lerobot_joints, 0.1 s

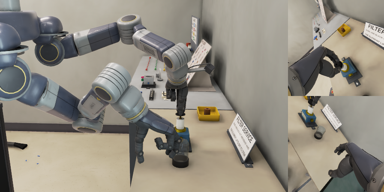R joints -44 57 70 121 -26 -112 -66, 442 -200 123, 1 1 -100, 93 38 1, 66, tips 15 6 124, 24 87 125, 6 88 125, -10 40 66, -22 39 60. L joints 6 102 -108 67 84 -107 137, 547 111 135, 0 0 -100, -15 -99 0, 16, tips 15 -32 124, 23 -62 125, 6 -64 125, -10 -43 56, -22 -42 51. Torso joints 576. Base. Camera 401 -906 491, 2 96 -28, 100 -2 -1
{"right_j1.pos": -44.2, "right_j2.pos": 56.5, "right_j3.pos": 70.0, "right_j4.pos": 120.7, "right_j5.pos": -26.0, "right_j6.pos": -112.5, "right_j7.pos": -66.5, "right_grip.pos": 69, "right_thumb_x.pos": 14.7, "right_thumb_y.pos": 5.9, "right_thumb_z.pos": 124.2, "right_index_x.pos": 24.0, "right_index_y.pos": 87.1, "right_index_z.pos": 125.5, "right_middle_x.pos": 6.0, "right_middle_y.pos": 87.5, "right_middle_z.pos": 125.3, "right_ring_x.pos": -9.8, "right_ring_y.pos": 40.3, "right_ring_z.pos": 66.1, "right_little_x.pos": -21.6, "right_little_y.pos": 39.2, "right_little_z.pos": 59.6, "left_j1.pos": 5.8, "left_j2.pos": 102.3, "left_j3.pos": -107.7, "left_j4.pos": 66.7, "left_j5.pos": 83.9, "left_j6.pos": -106.7, "left_j7.pos": 137.0, "left_grip.pos": 17, "left_thumb_x.pos": 15.3, "left_thumb_y.pos": -31.6, "left_thumb_z.pos": 123.9, "left_index_x.pos": 23.3, "left_index_y.pos": -62.0, "left_index_z.pos": 125.2, "left_middle_x.pos": 6.5, "left_middle_y.pos": -63.7, "left_middle_z.pos": 125.2, "left_ring_x.pos": -10.0, "left_ring_y.pos": -43.2, "left_ring_z.pos": 55.6, "left_little_x.pos": -21.8, "left_little_y.pos": -41.7, "left_little_z.pos": 51.0, "t1.pos": 576.5, "forward.pos": 0.0, "left.pos": 0.0, "turn_left.pos": 0.0}

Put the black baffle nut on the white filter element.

{"right_j1.pos": -44.2, "right_j2.pos": 56.5, "right_j3.pos": 70.0, "right_j4.pos": 120.7, "right_j5.pos": -26.0, "right_j6.pos": -112.5, "right_j7.pos": -66.4, "right_grip.pos": 69, "right_thumb_x.pos": 14.8, "right_thumb_y.pos": 6.0, "right_thumb_z.pos": 124.2, "right_index_x.pos": 24.0, "right_index_y.pos": 87.3, "right_index_z.pos": 125.5, "right_middle_x.pos": 6.0, "right_middle_y.pos": 87.7, "right_middle_z.pos": 125.3, "right_ring_x.pos": -9.9, "right_ring_y.pos": 40.2, "right_ring_z.pos": 65.6, "right_little_x.pos": -21.2, "right_little_y.pos": 38.6, "right_little_z.pos": 58.8, "left_j1.pos": 5.6, "left_j2.pos": 101.8, "left_j3.pos": -107.9, "left_j4.pos": 66.6, "left_j5.pos": 83.5, "left_j6.pos": -106.4, "left_j7.pos": 137.3, "left_grip.pos": 2, "left_thumb_x.pos": 16.2, "left_thumb_y.pos": -46.3, "left_thumb_z.pos": 119.8, "left_index_x.pos": 22.7, "left_index_y.pos": -55.1, "left_index_z.pos": 123.1, "left_middle_x.pos": 6.2, "left_middle_y.pos": -55.6, "left_middle_z.pos": 122.1, "left_ring_x.pos": -10.1, "left_ring_y.pos": -43.5, "left_ring_z.pos": 55.4, "left_little_x.pos": -21.4, "left_little_y.pos": -41.7, "left_little_z.pos": 51.0, "t1.pos": 576.5, "forward.pos": 0.0, "left.pos": 0.0, "turn_left.pos": 0.0}
